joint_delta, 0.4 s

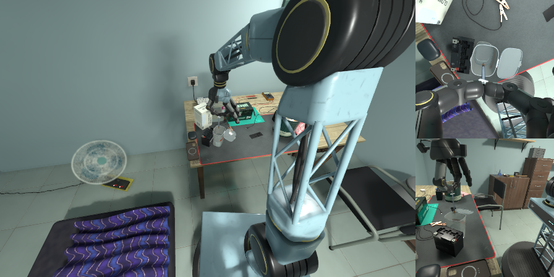R joints -13 18 4 100 -4 64 125, 650 160 994, -2 -5 -100, -28 -96 5, 0, tips 0 -13 158, 30 108 169, 0 8 160, -30 108 169. Torso joints 347. Base. Head 2 48. Camera 17 205 1497, 67 2 -74, 3 -100 0

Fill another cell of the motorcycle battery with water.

R406611459443396583682500t500503499i500501500m500496497r500500500 B500500500
